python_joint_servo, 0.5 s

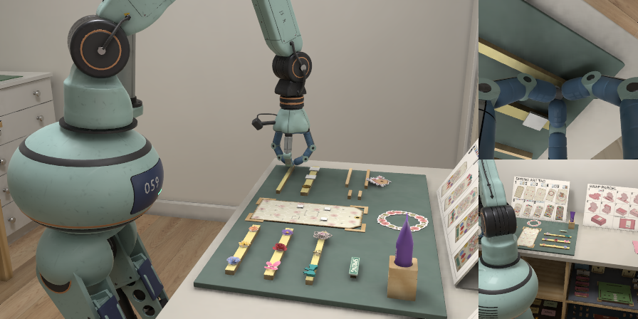R joints -37 40 114 -10 21 -45, 345 270 30, 0 0 -100, -1 100 0, 9, tips 0 -11 132, 12 6 133, -12 6 133. Torso joints 303. Base. Camera 588 -985 446, -28 91 -30, 96 29 -2
arm.servo_j([-0.637, 0.700, 1.996, -0.175, 0.366, -0.780])
arm.gripper.move(0.009)
arm.move_thumb(0.000, -0.011, 0.132)
arm.move_index(0.012, 0.006, 0.133)
arm.move_middle(-0.012, 0.006, 0.133)
torso.move(0.303)
base.move(0.000, 0.000, 0.000)

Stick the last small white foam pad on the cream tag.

arm.servo_j([-0.420, 0.624, 2.106, -0.137, 0.319, -1.030])
arm.gripper.move(0.000)
arm.move_thumb(0.000, -0.010, 0.131)
arm.move_index(0.007, 0.004, 0.130)
arm.move_middle(-0.008, 0.005, 0.130)
